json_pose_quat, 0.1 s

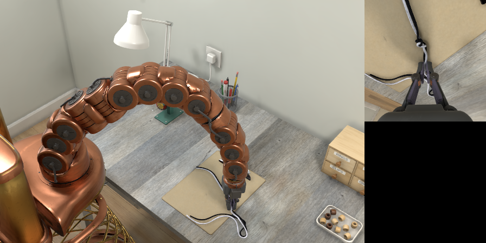R 383 -441 18, 0 0 -100, 75 -66 0, 4. Camera -445 -968 1275, 55 50 -67, 67 -74 0
{"arm": {"position": [0.383, -0.441, 0.018], "rotation": [0.000, -0.911, -0.413, 0.000], "gripper": 0.004}}

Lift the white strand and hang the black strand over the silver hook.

{"arm": {"position": [0.383, -0.440, 0.021], "rotation": [0.002, -0.911, -0.413, 0.001], "gripper": 0.000}}
